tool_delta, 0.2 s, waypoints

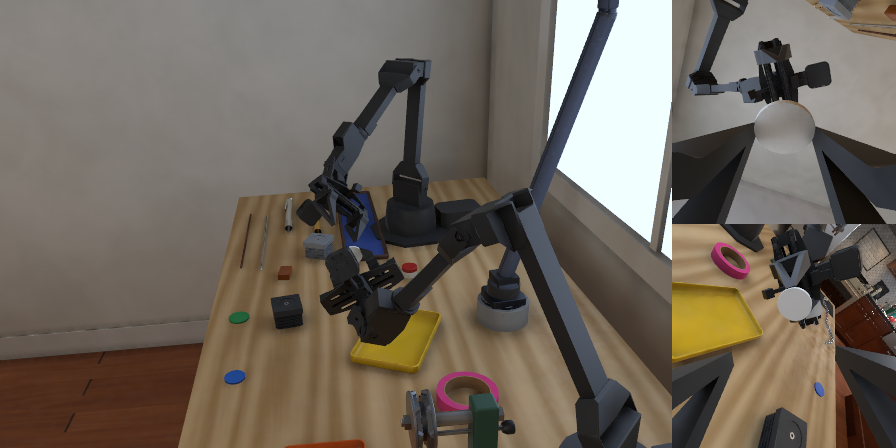R -19 514 1157, 5 36 -93, -63 -72 -31, 66. L -3 521 1047, -15 -20 97, -91 42 -6, 37. Camera 689, -3 40 92, 100 6 0

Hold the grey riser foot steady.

R484486476498492513499 L503504502498515503498
